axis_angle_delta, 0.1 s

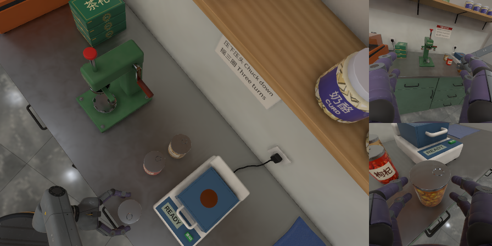R 368 -587 79, 11 -86 -50, -99 -13 0, 99, tips 22 -61 176, 22 58 176, -22 58 176, -22 -58 176. L 468 96 370, 54 -84 -7, -83 -54 14, 151, tips 22 88 176, 22 -88 176, -22 -88 176, -22 88 176. Camera 393 -632 1150, 32 -14 -94, 9 -98 17

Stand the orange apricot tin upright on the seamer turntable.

right position: 0.3 -1.3 -1.2; rotation: 0.52 -0.39 0.76 0.3; gripper: 9.1; thumb: 0.0 0.4 0.0; index: 0.0 -0.5 0.0; middle: 0.0 -0.5 0.0; ring: 0.0 0.5 0.0
left position: 0.0 0.0 0.0
